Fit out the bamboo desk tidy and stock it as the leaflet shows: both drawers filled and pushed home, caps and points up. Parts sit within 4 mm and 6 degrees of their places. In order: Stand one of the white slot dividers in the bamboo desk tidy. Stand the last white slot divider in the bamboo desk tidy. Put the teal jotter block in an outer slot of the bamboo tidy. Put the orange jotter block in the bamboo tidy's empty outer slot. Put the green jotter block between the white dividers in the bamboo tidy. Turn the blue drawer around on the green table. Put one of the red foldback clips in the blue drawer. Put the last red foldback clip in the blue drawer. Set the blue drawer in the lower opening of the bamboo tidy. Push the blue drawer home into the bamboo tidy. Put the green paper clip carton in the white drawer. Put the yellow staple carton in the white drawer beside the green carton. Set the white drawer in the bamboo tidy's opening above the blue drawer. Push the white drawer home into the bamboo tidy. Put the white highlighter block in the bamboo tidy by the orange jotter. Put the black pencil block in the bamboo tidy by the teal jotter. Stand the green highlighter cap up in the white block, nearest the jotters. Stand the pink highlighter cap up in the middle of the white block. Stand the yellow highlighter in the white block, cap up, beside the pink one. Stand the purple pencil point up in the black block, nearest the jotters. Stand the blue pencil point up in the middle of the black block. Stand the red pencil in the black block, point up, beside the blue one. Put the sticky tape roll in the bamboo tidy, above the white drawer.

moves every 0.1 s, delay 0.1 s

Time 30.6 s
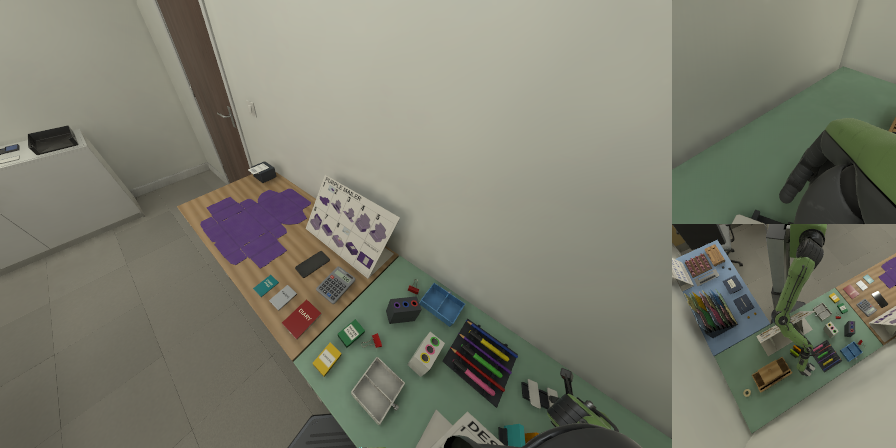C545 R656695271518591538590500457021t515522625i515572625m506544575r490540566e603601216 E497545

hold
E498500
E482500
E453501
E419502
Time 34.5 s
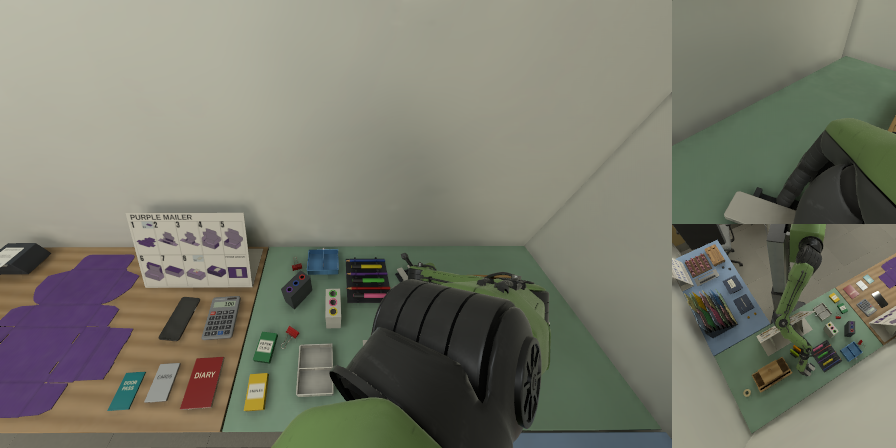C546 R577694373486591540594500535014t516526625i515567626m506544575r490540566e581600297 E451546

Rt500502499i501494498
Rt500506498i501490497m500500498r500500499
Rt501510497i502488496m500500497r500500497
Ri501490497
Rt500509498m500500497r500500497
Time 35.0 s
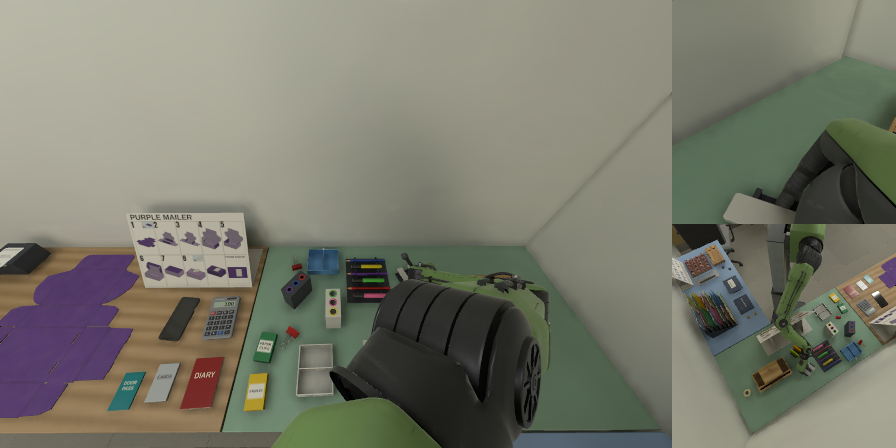C546 R577694373486591540594500535011t515528624i515563626m506544573r490540565e581600297 E451546

Rm500500497r500500497
hold
Rm500500497r500500497
hold
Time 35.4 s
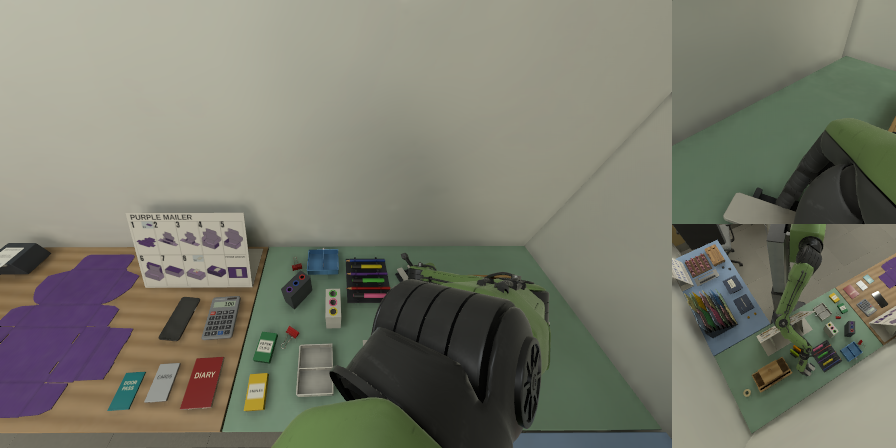C546 R577694373486591540594500535011t515528624i515563626m506544570r490540561e581600297 E451546

R500500500m500500497r500501497
R500494500e499493499
R500486501t500508498i501492498m500500497r500501498e498485500
R499481501t500505499i501495499r500501499e499482500
R499484499m500500499r500501501e500485500
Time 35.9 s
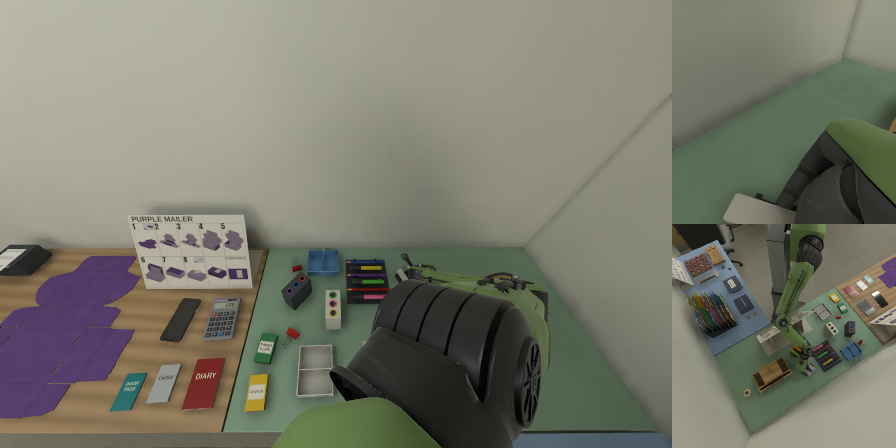C546 R577695373485591539594500535011t515528624i515563626m507544566r490541557e581600296 E451546

Rm500500501r500500502e500492500
Rm500500502
hold
hold
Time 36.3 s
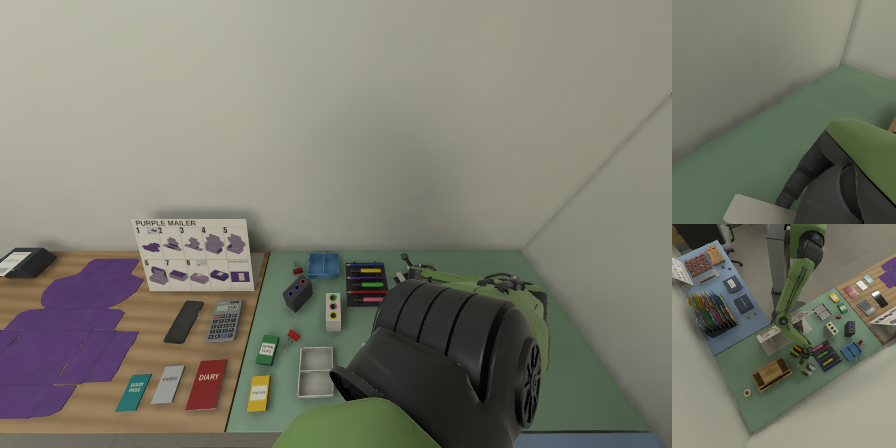C546 R577695373485591539594500534011t515527624i515564626m507544566r490542559e581601297 E451546

R500499500
R500498500500499500500t501506499m500500501r500500501
R503495503498496496500
R508491506496492491500
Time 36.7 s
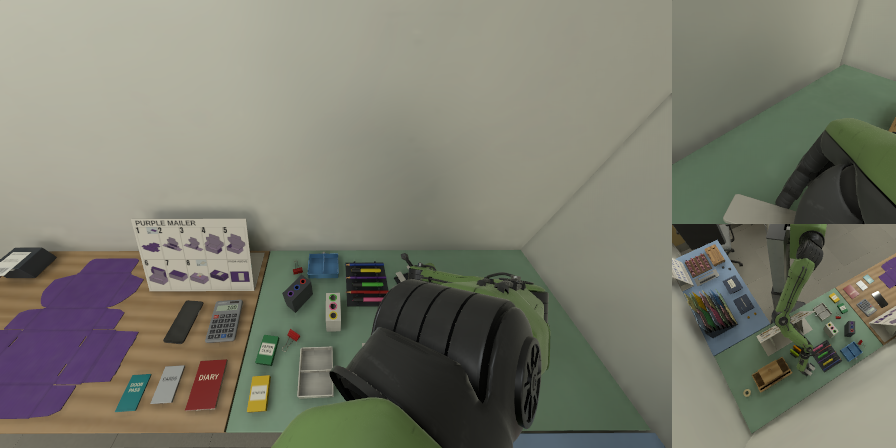C546 R577694373485591539594500535011t515527625i515564626m507544567r490542559e581600297 E451546

R512485509494487486500
R514479512492483481500
R514475513491481479500
R513475513491482479500
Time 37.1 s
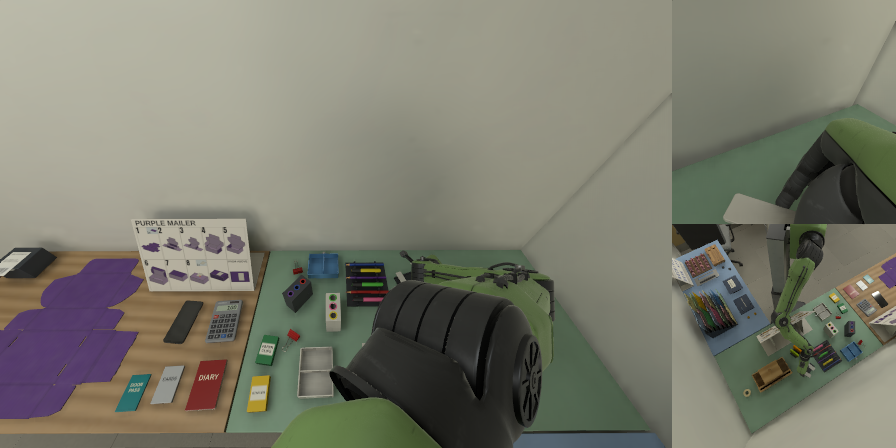C546 R583688376498595530584485552011t515528625i515564626m507544567r490542560e583595300 E451546

R511475512490482478500
R510475512490482478500
R509475513490483478500
R507475512490484478500
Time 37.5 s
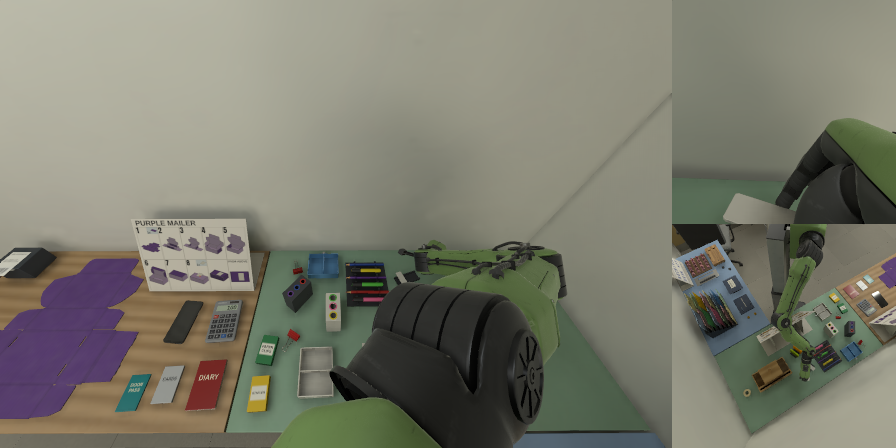C546 R589677381524595519558471576011t515528625i515564626m507544567r490542560e585586307 E451546

R506474512490484477500
R505474512489484477500
R503474512489484477500
R501475511489485477500
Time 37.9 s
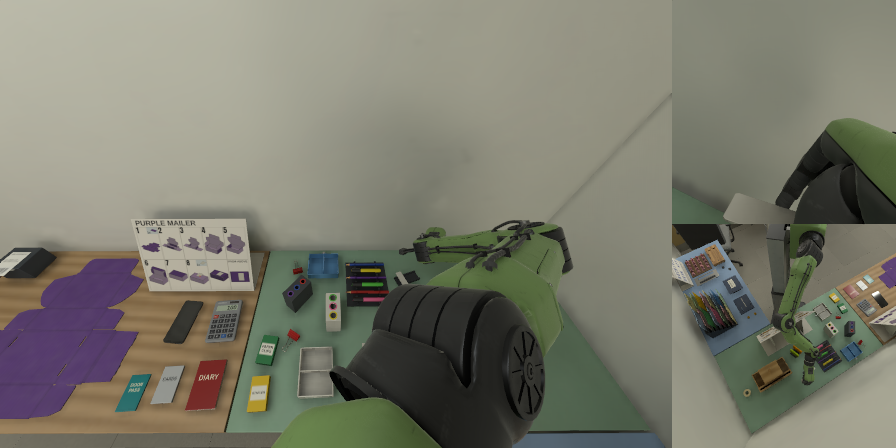C546 R593666387551585514526470592011t515528625i515564626m507544567r490542560e585577313 E451546

R499475511489485477500
R498475511489485477500
R496475511489486476500
R495476511489487477500
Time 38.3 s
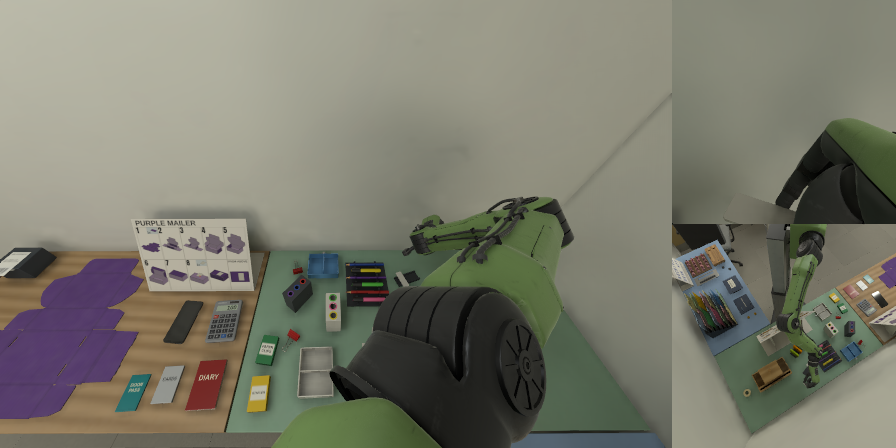C546 R593654392575564516495482598011t515528625i515564626m507544567r490542560e582568320 E451546

R495482508491490482500
R497488505494493488500
R499493503497496494500
R499497501499499498500
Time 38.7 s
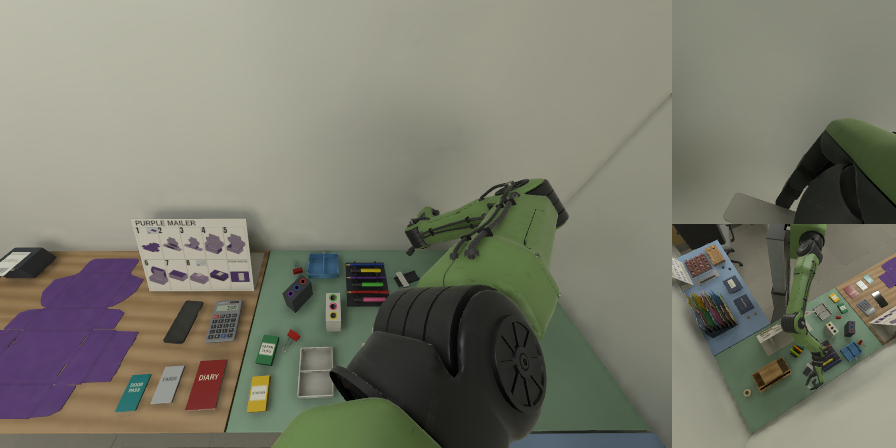C546 R592646396587545521477498597011t515528625i515564626m507544567r490542560e579563325 E451546

hold
R500500499
B499500499
B494500490
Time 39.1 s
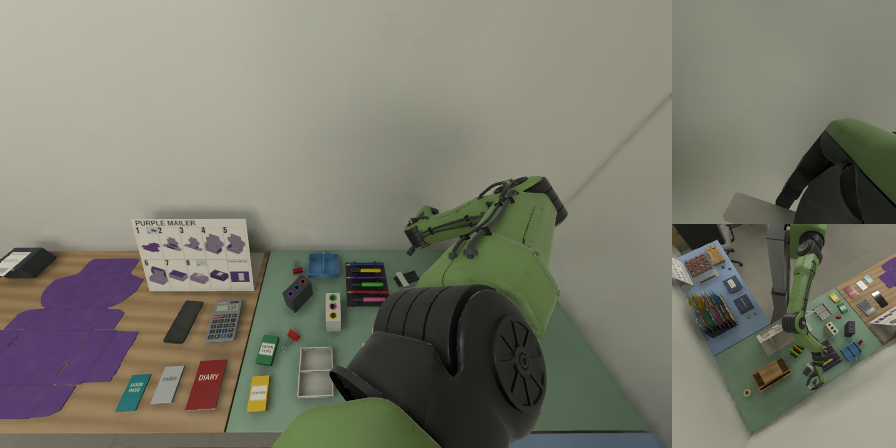C546 R592645396588542522475500597011t515528625i515564626m507544567r490542560e579563325 E451546

B484500473
R503499497 B474501458
R506499496 B470501453
R505499496 B474501460
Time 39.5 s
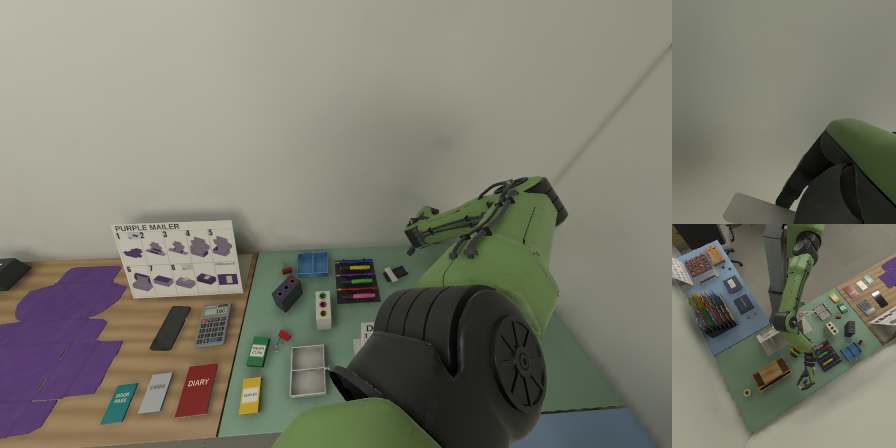C546 R593645396588542522475500597011t515528625i515564626m507544567r490542560e584563321 E451546

B484500476
R493499503 B495500488
R491499505 B500500483
B501500469
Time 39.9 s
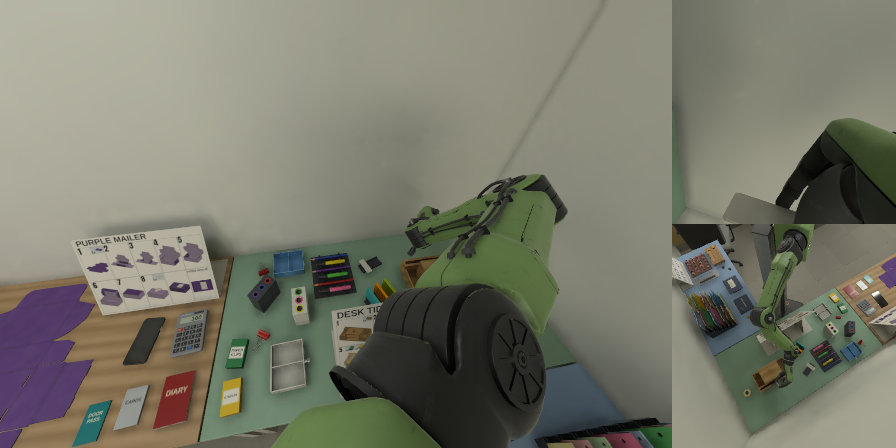C546 R591645397587543523475499597011t515528625i515564626m507544567r490542560e577562327 E451546

R504500498 B500500462
B500500470
hold
R495498502
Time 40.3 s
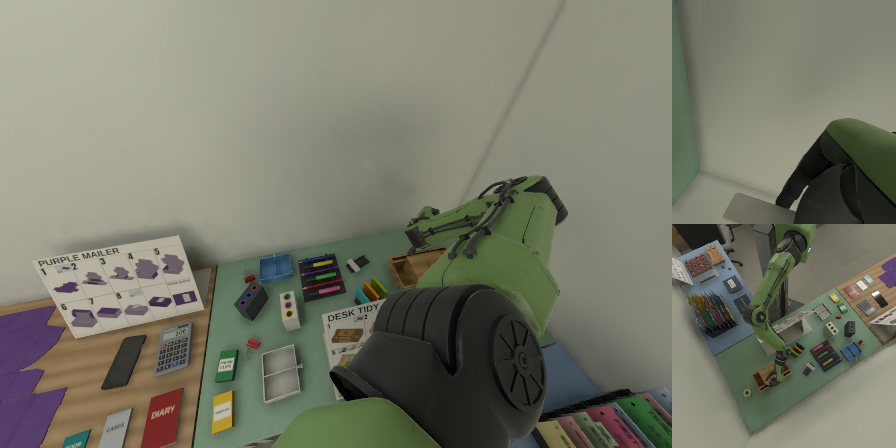C546 R592645396588543522475500597011t515528625i515564626m507544567r490542560e578563325 E451546

R493499502
hold
hold
hold
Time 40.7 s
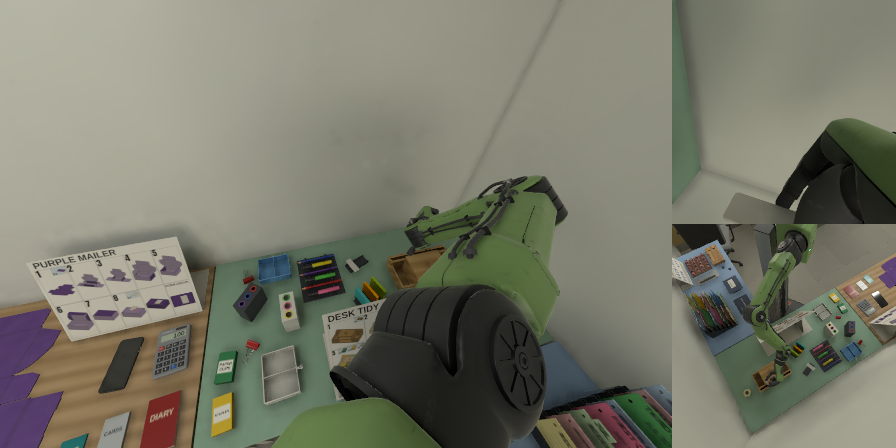C546 R592645396588542522475500597011t515528625i515564626m507544567r490542560e580563324 E451546

hold
hold
hold
hold
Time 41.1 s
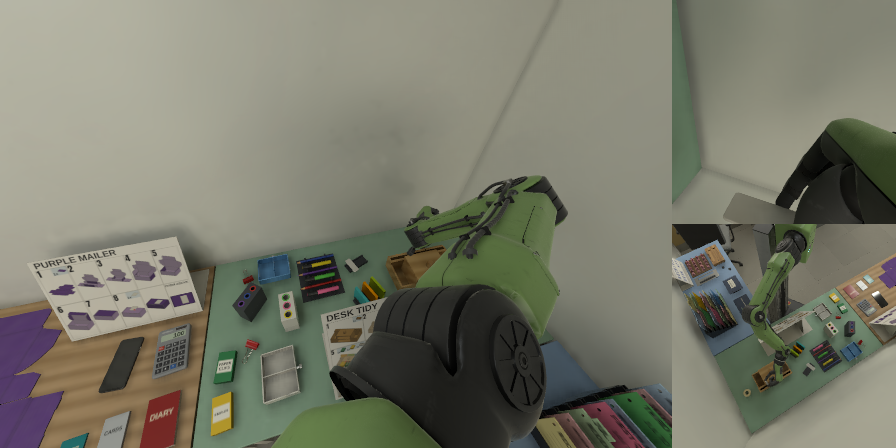C546 R592645396588542522475500597011t515528625i515564626m507544567r490542560e579563325 E451546

R501501499
R500505499e500505500
R499512500e500513501
R499520501e501520499
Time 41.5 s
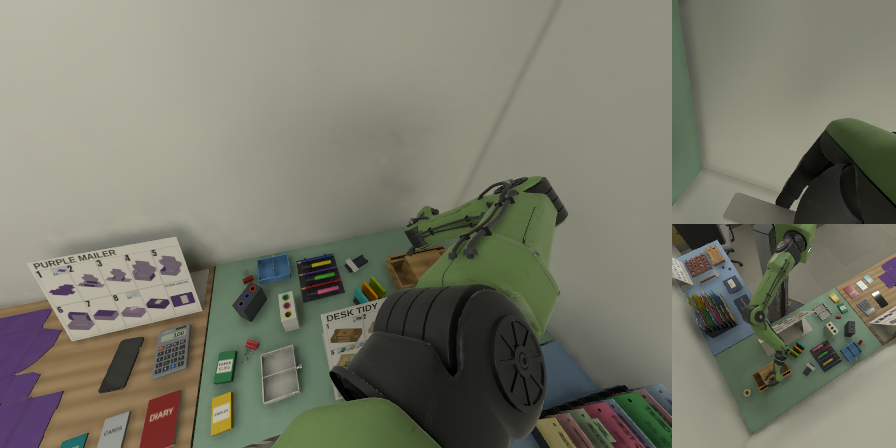C546 R592645396588543522475500597011t515528625i515564626m507544567r490542560e579563325 E451546

R500526501e502526497
R500527500e502526497
R500526500e502525498
R500524500e501523499
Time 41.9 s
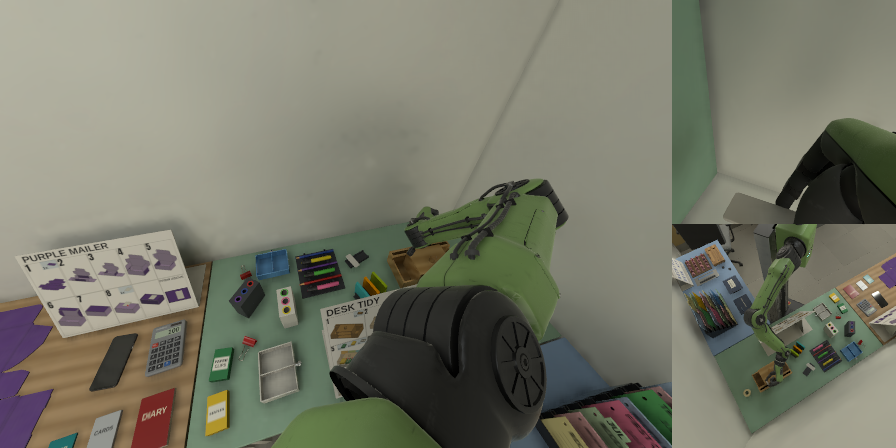C546 R592646396587543522476501597011t515528625i515564626m507544567r490542560e580564324 E451546

R499523500e500521500
R499523500e500522500
R500521500e499520501
R500515500e497515504
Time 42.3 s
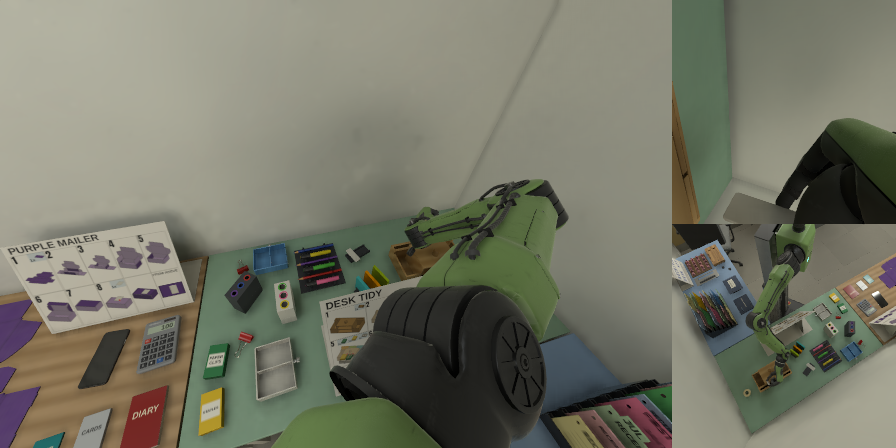C546 R592646396587543522475501597011t515528625i515564626m507544567r490542560e580564324 E451546

Re498507503
hold
hold
hold
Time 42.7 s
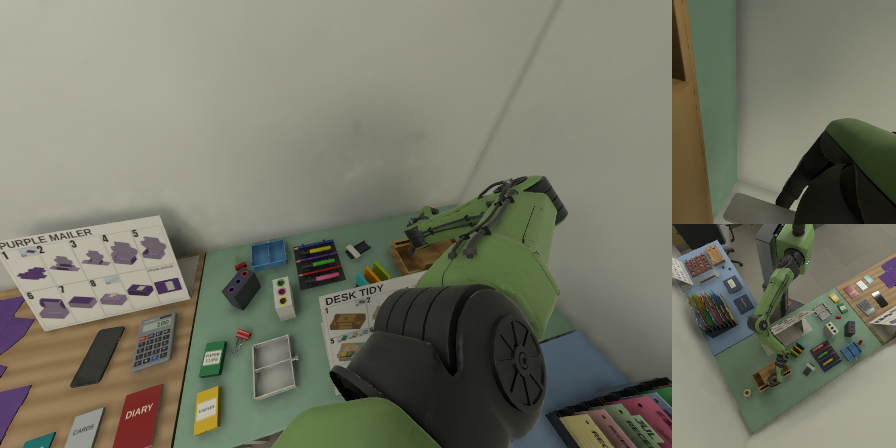C546 R592645396588542522475500597011t515528625i515564626m507544567r490542560e579563325 E451546

hold
R499500501
R497500501501499501500
R498500501
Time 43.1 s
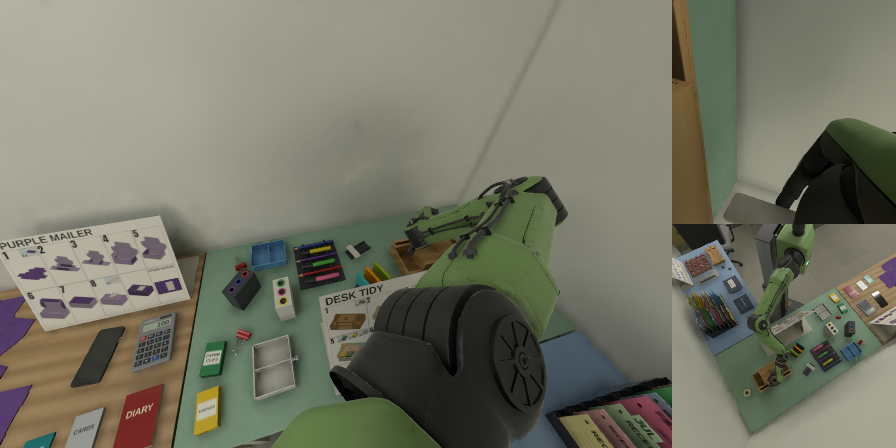C546 R592645396588542522475500597011t515528625i515564626m507544567r490542560e579563325 E451546

hold
hold
hold
hold
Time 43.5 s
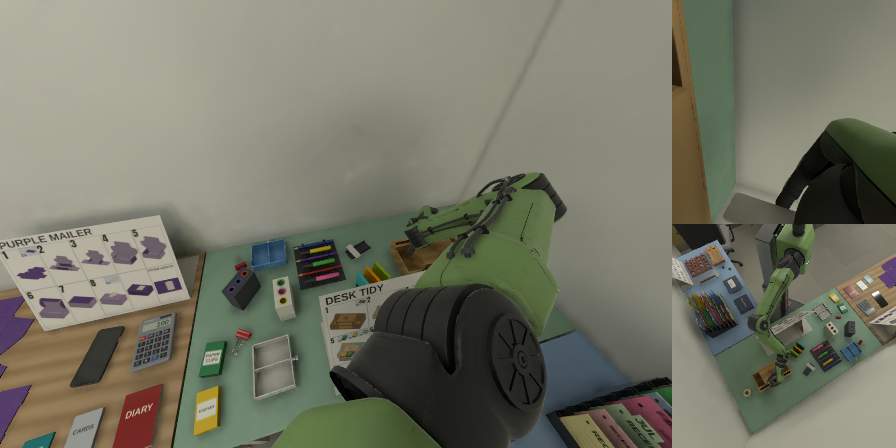C546 R591644396587543524474499597011t515528625i515564626m507544567r490542560e579562326 E451546

R499505499e500505500
R499512500e500512500
R500517500e500517500
R500516500e500516500
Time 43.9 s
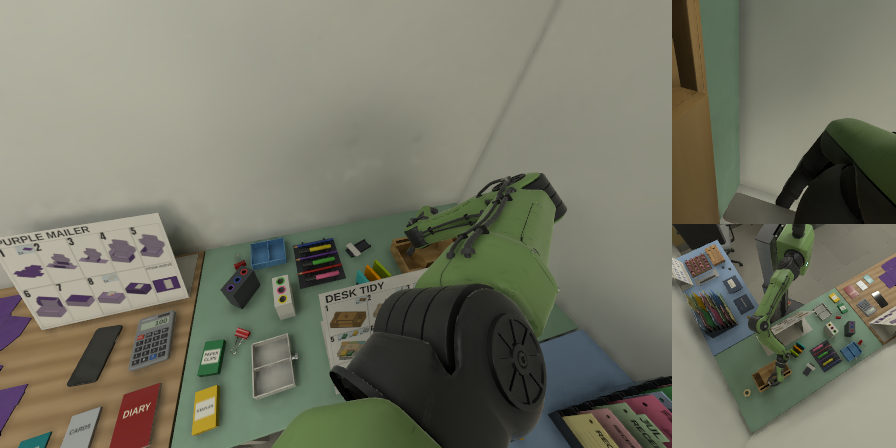C546 R591644396587543524474499597011t515528625i515564626m507544567r490542560e579561326 E451546

R500510500e500509500
hold
hold
hold
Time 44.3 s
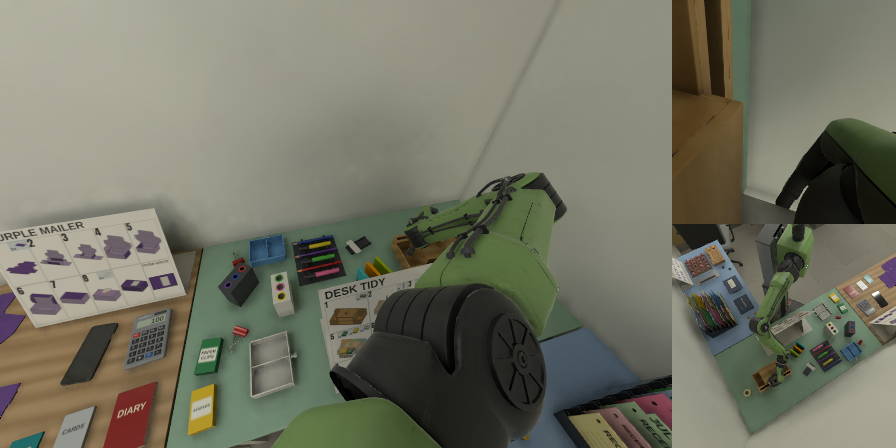C546 R591644396587543524474499597011t515528625i515564626m507544567r490542560e579562326 E451546

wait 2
R500502500
R500505500
R500507500
R499505500
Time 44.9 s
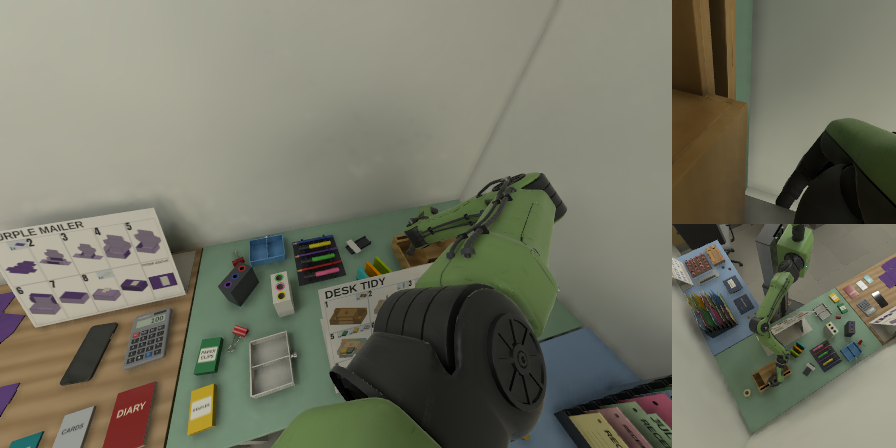C546 R591644396587543524474499597011t515528625i515564626m507544567r490542560e579562326 E451546

Rt503506499
hold
hold
Rt503508498i501493498
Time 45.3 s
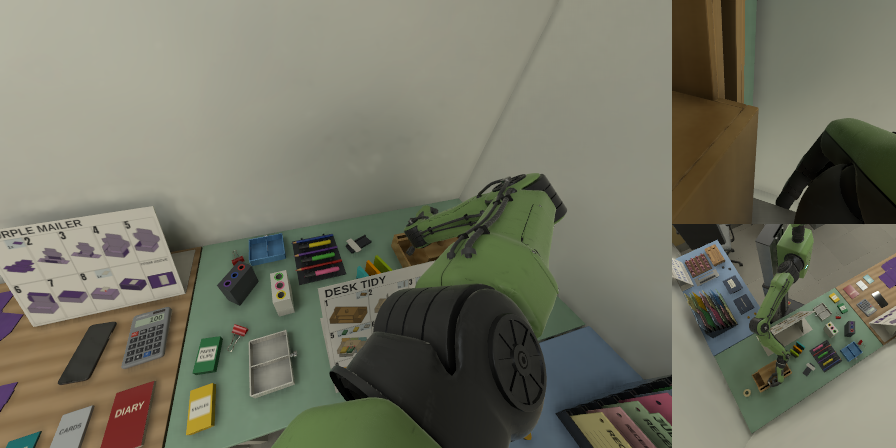C546 R591644397587543523475499597011t515528625i515564626m507544567r490542560e579562326 E451546

R501499500i501492498m500500499r500500499
R501497500t503509498i501491498m500500498r500500498e500496500
R500497500t502508498i501492498m500500497r500501498e500496500
Rt500505499i500495499m500500499r500500499e500498500
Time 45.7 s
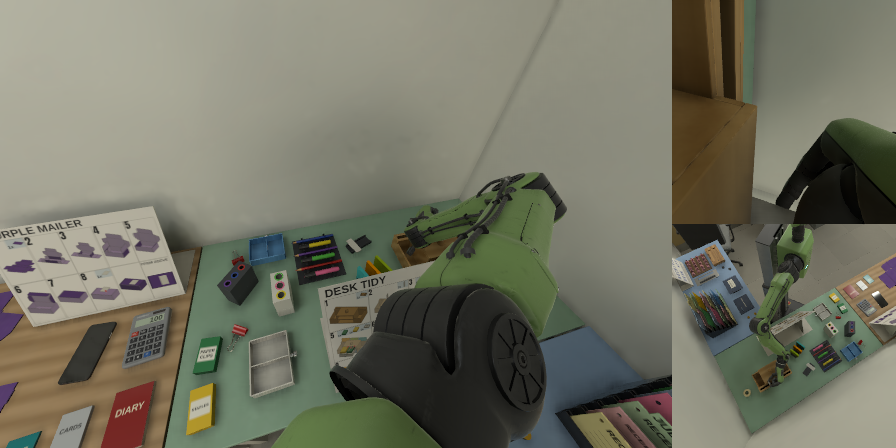C546 R591644397587543524474499597011t516528624i515563626m507544567r490542559e579562326 E451546

Rm500500501r500500501
hold
Rm500500502r500499502
hold
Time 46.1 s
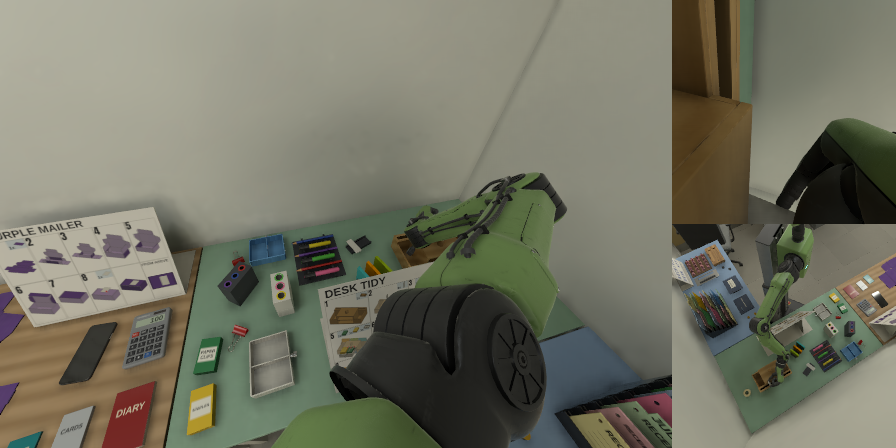C546 R591645396587543524474499597011t517528625i515564626m507544566r490542559e579562326 E451546

R500499499500499500500
R500499498500498500500
R500500498
hold
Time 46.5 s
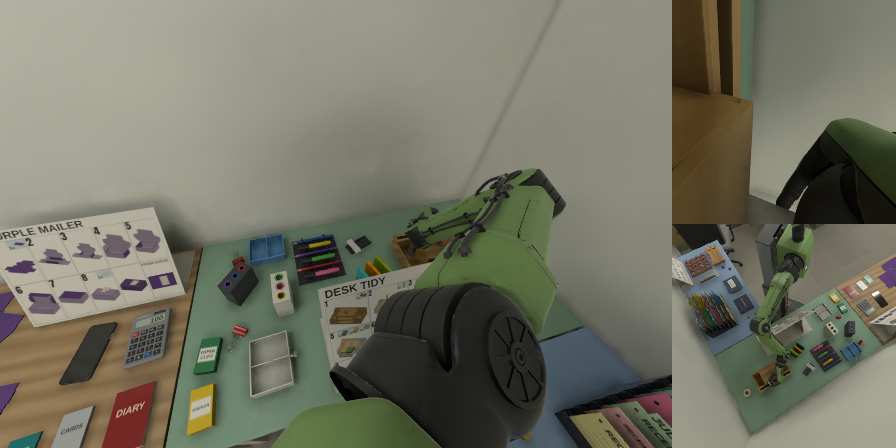C546 R591645396587543525473499596011t516528625i515564626m507544567r490541560e577560327 E451546

R500500499
hold
hold
R500498500
R500495500
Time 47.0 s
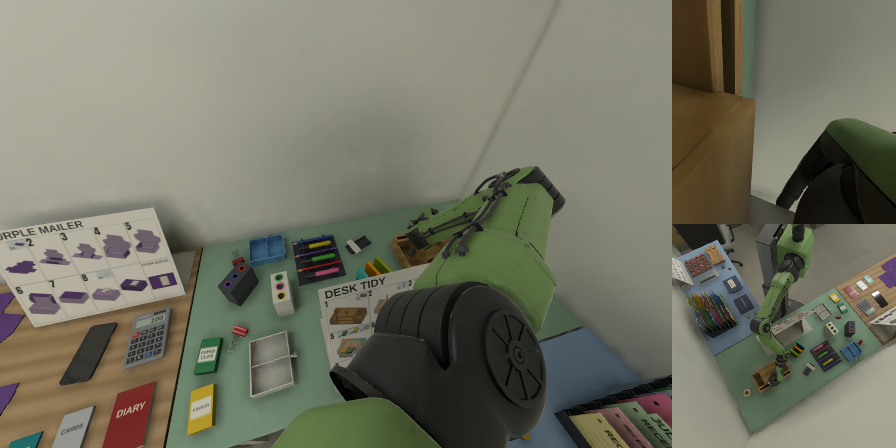C546 R591645396587543525473499596011t516528625i515564626m507544567r490541560e577560327 E451546

R500494500t499505499
hold
hold
hold
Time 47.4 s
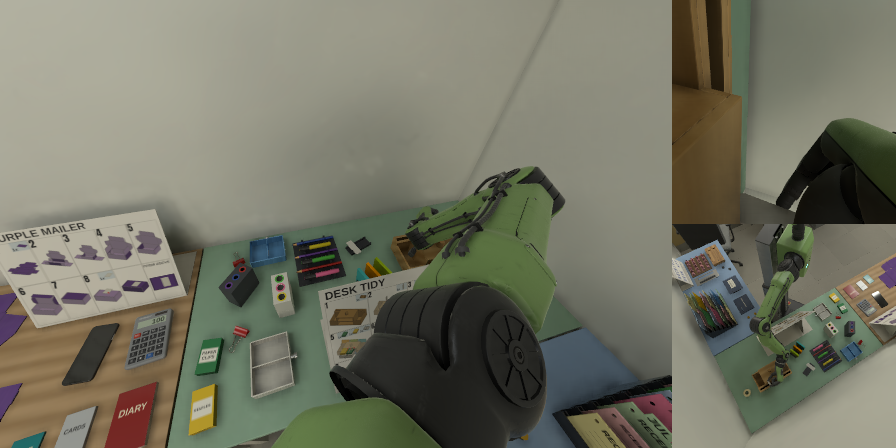C546 R591645396587543525473499596011t516528625i515564626m507544567r490541560e577560327 E451546

R499501500497497498500
R498503499495496496500
R499502499496497497500
hold
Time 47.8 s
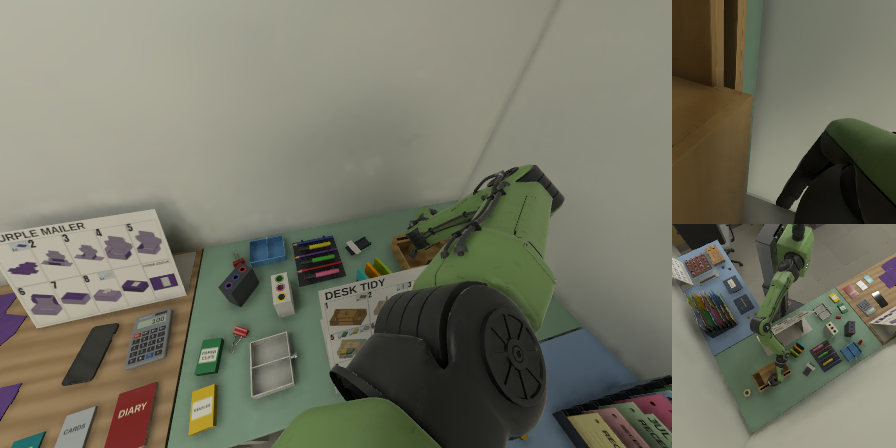C546 R591645396587541526469504595011t516528625i515564626m507544567r490541560e577559328 E451546

R500500500
hold
hold
hold
R500500500500501500500
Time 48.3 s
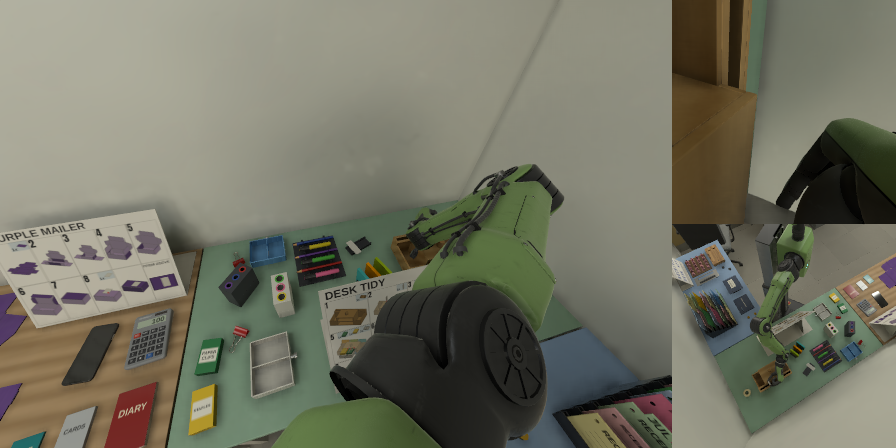C546 R591646396587541527469505595011t516528625i515564626m507544567r490541560e577559328 E451546

hold
hold
hold
Rt499505499i501494498
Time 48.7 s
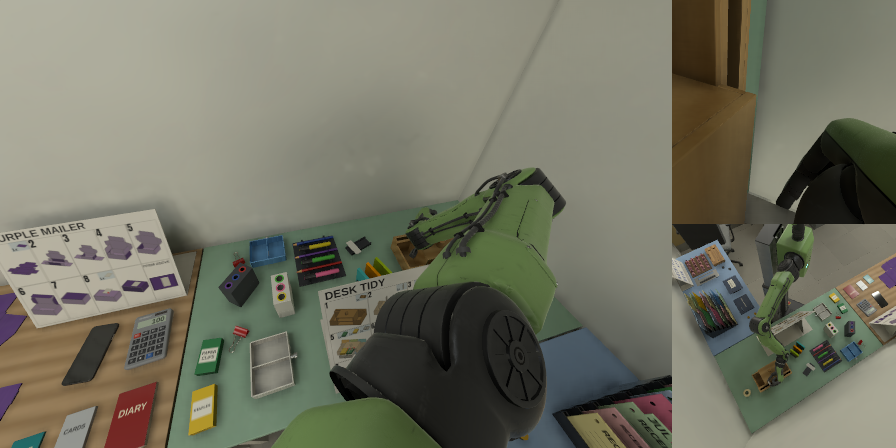C546 R591646396587541526470505595011t516528625i515564626m507544567r490541560e578560327 E451546

hold
R500503499e500503500
R500508499e500507500
R500508500e500508500
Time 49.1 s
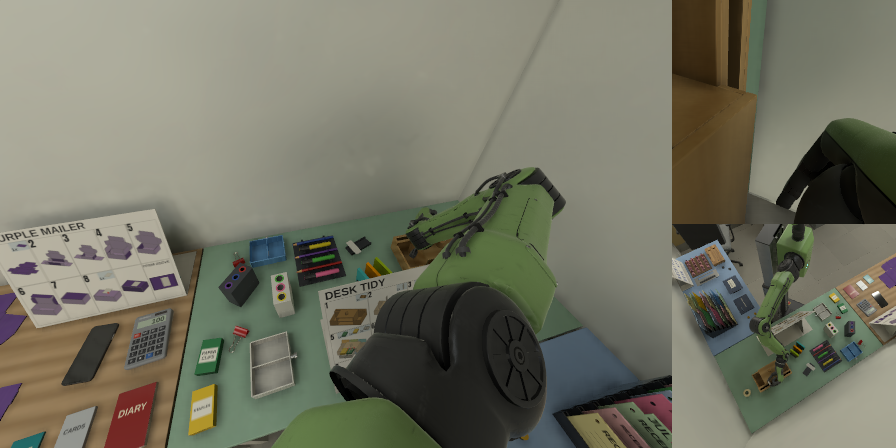C546 R591646396587541526469505595011t515528625i515564626m507544567r490541560e578561327 E451546

R500504500
hold
Rt502507498i501492498
Rt503508498r500501499
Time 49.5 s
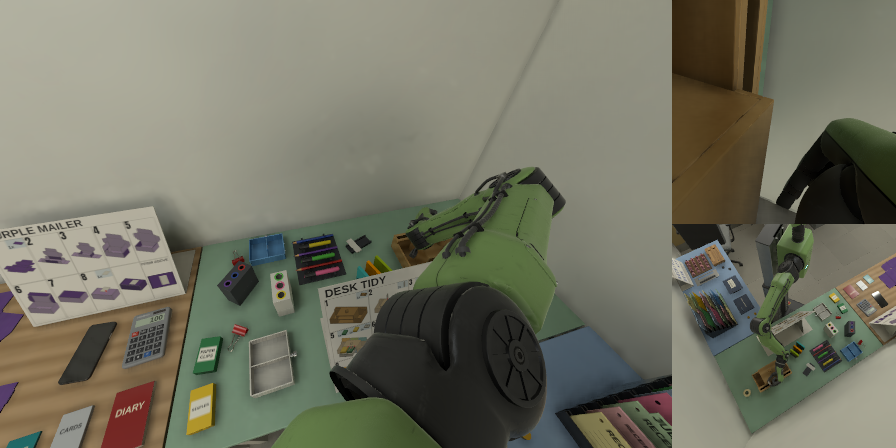C546 R591645396587541526469505595011t513528624i515564626m507544567r490541560e578560327 E451546

Ri501491498m500500499
R500500500t503509498i502490498m500500498r500501498
R500494500m500500497r500501498e500494500
R500487500r500501498e500486500
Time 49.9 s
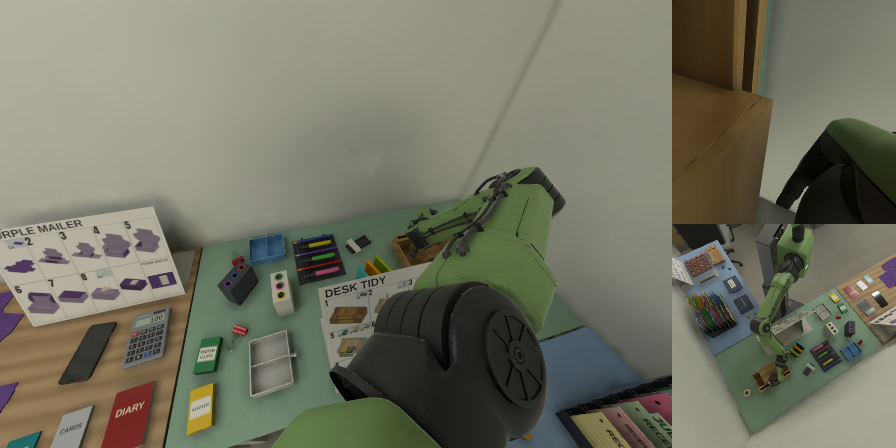C546 R591645396587541526469505595011t515528624i515564626m507544566r490542559e578560327 E451546

R500482499t501507499i501492498m500501498e500481500
R500483499t500505499i500495498m499500500e500483500
Rm499500502r500499502e500491500
R500498500i500495499
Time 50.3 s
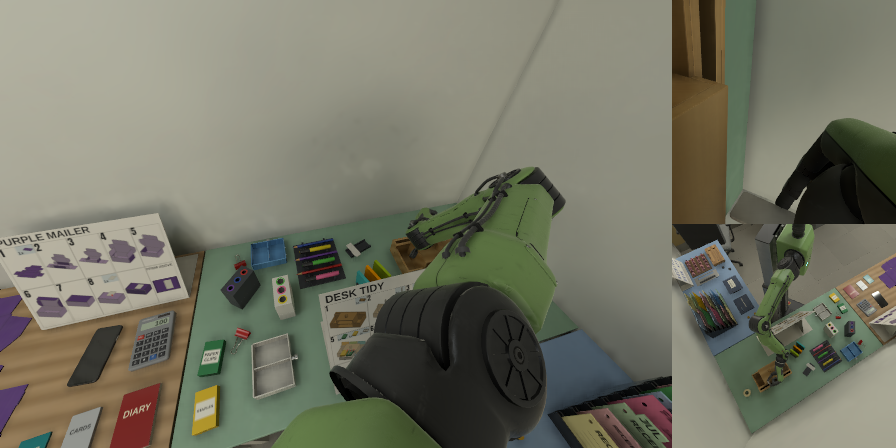C546 R591646396587541526469505595012t515527625i515563626m506545564r490543557e578561327 E451546

Rt501506499m500500503r500499502
hold
hold
R500499499499500499500
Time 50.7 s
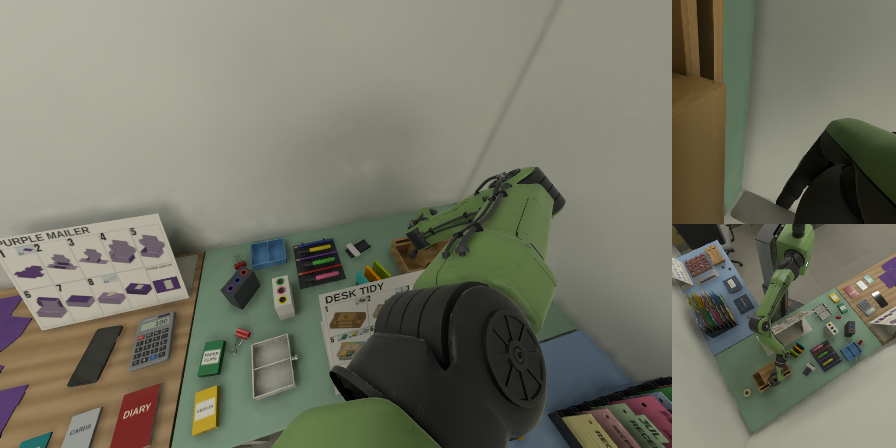C546 R591646396587541526469505595011t516528625i515564626m506544567r490542559e577560327 E451546

R500499500498500498500
hold
hold
hold
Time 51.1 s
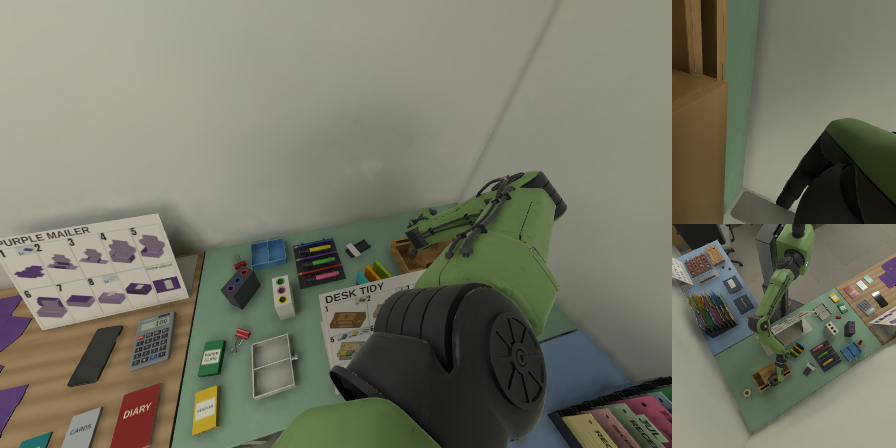C546 R591645396588540525470507595011t516528625i515564626m506544568r490542559e578561326 E451546

hold
R500501499
R500508499e501508499
R500514500e500515499
R499515501e500516500
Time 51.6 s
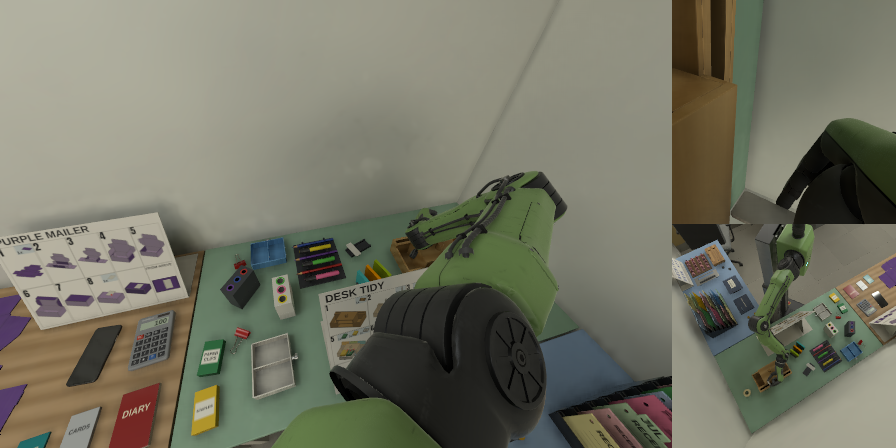C546 R591646396588540525470507595011t516528625i515564626m506544568r490542559e578560326 E451546

R499509501e500509500
hold
R500499499
hold
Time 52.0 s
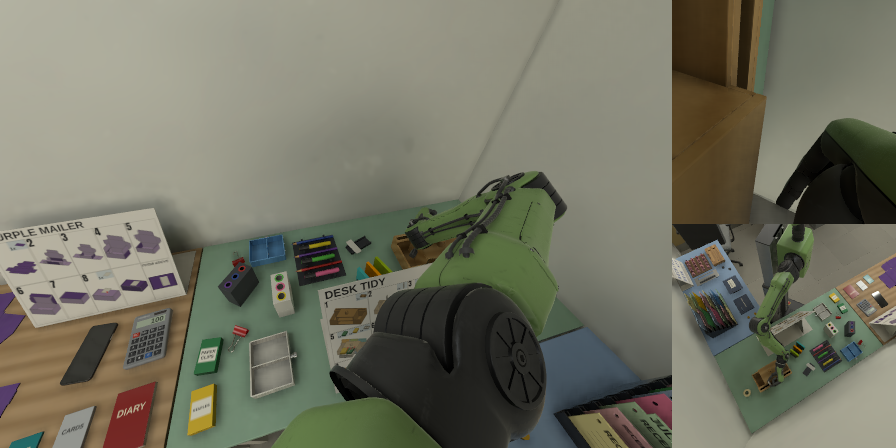C546 R591646396588540525470507595011t516528625i515564626m506544568r490542559e578561326 E451546

Rt499505499i501493498r500500501
hold
hold
R500499500499500499500
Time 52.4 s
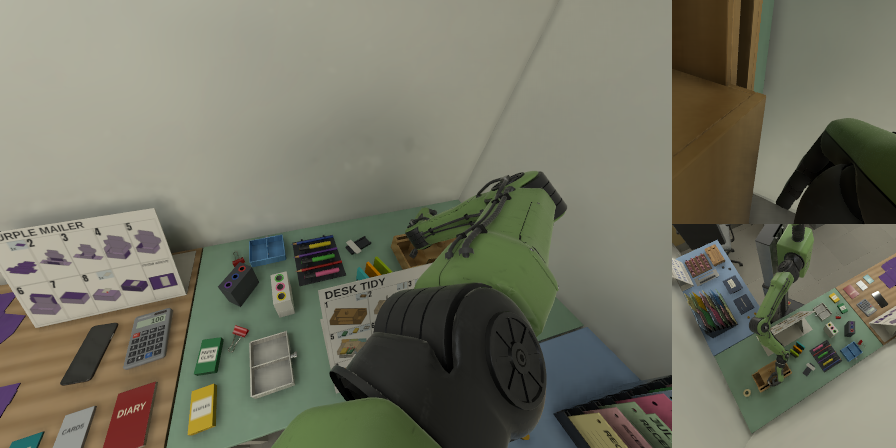C546 R591646396588540525470507595011t515528625i515564626m506544568r490542560e578561326 E451546

R501499500
hold
hold
hold
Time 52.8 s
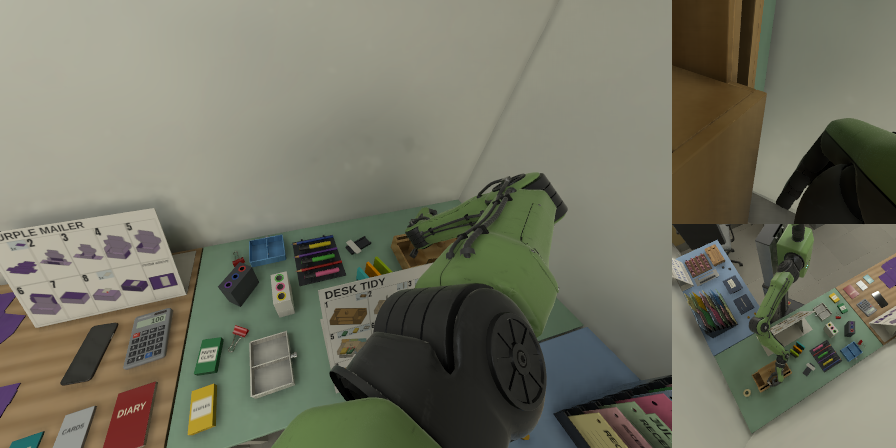C546 R592645396589539525470508595011t515528625i515564626m506544568r490542560e579562326 E451546

hold
R500500500
R500500501
hold
R501499500
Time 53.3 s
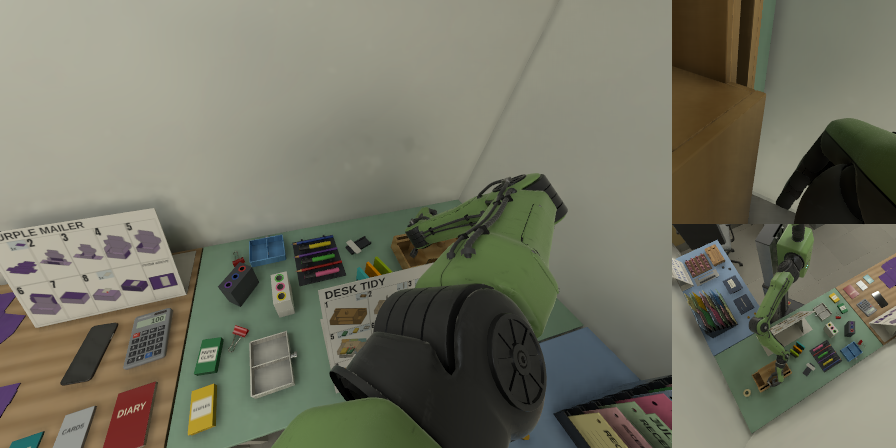C546 R592646396588540525470508595011t515528625i515564626m506544568r490542560e579562325 E451546

hold
hold
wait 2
R499500501
hold
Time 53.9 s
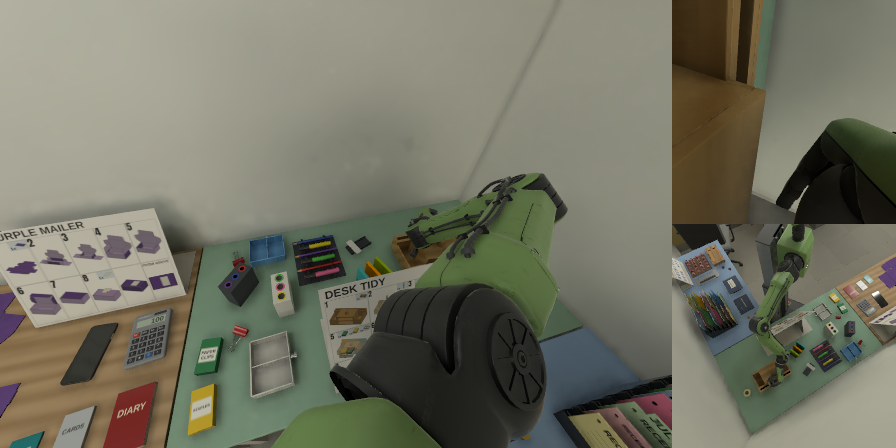C546 R592645396588539525470508595011t515528625i515564626m506544568r490542560e579562325 E451546

R499500500
Rt502506499i501494499
hold
hold
